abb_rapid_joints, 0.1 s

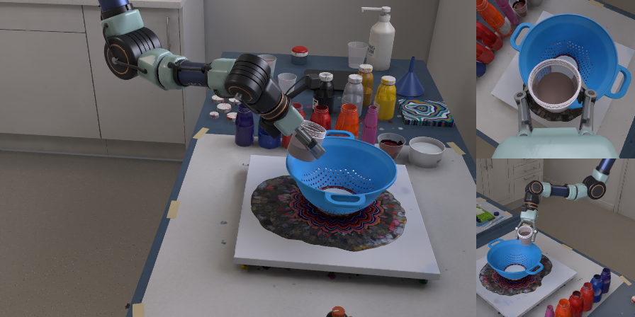R joints -10 15 85 35 -80 120, 476 215 206, 21 61 -77, 94 -34 0, 62. Torso joints 536. Base. Camera 1102 -606 795, -61 59 -52, 69 72 1
MoveAbsJ [-9.9,15.0,85.3,34.7,-80.1,119.9], vmax, fine, tool0;
g_MoveTo 61.9;
Set_torso [536.2];
Set_base [0.0,0.0,0.0];

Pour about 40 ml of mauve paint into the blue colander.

MoveAbsJ [-12.1,21.5,77.6,28.9,-80.9,121.9], vmax, fine, tool0;
g_MoveTo 52.0;
Set_base [0.1,-0.3,0.0];
